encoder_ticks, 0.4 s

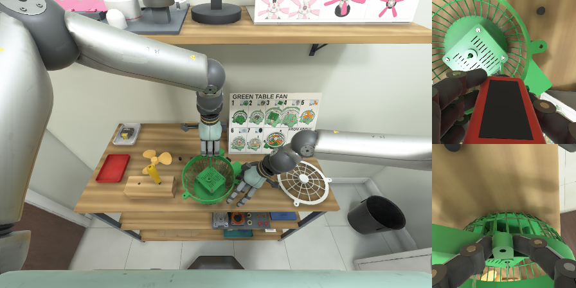R joints 81 51 -105 122 -45 -12 -13, 440 -89 90, 12 46 -88, -97 26 0, 13, tips 0 -17 144, 23 79 144, 0 13 146, -23 87 141. L joints 115 7 -122 94 -60 21 -4, 534 20 197, 2 1 -100, 100 0 2, 35, tips 0 25 144, 23 -25 147, 0 -28 145, -23 -24 146. Torso joints 778. Base. Head 0 50. Camera 134 -1 700, 64 0 -77, 0 -100 0
2969,2629,850,3434,1540,1911,1900,13,0,-17,144,23,79,144,0,13,146,-23,87,141,3354,2125,655,3113,1367,2291,1999,35,0,25,144,23,-25,147,0,-28,145,-23,-24,146,778,0,0,2048,2049,2618

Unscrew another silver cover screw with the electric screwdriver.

2969,2629,850,3435,1540,1910,1900,0,0,11,128,23,79,145,0,-27,118,-23,87,142,3356,2123,656,3114,1366,2290,2002,20,0,-18,118,23,2,137,0,-10,140,-23,1,137,779,0,0,2048,2049,2617
